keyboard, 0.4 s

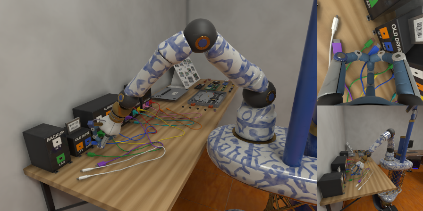R -264 432 766, -58 80 16, -10 -26 96, 3, tips 0 -10 132, 7 4 131, -8 7 132. Base. Camera 494, -1 34 94, 100 4 0

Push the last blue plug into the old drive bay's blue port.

> a12 f17 w25 e11 j2 x2 thumb 0 -2 2 index 1 0 0
